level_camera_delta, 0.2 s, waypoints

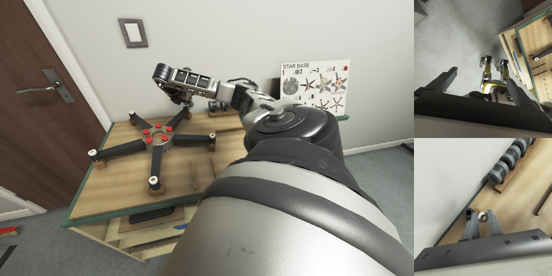R -88 323 609, 30 79 53, 87 1 -50, 22. L -338 -37 -160, 0 100 0, 50 0 87, 110. Base. Head -60 42. Camera 448, 0 67 74, 100 0 0

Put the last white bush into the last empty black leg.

R468503515504491497478 L500500500 B500500500 E500500
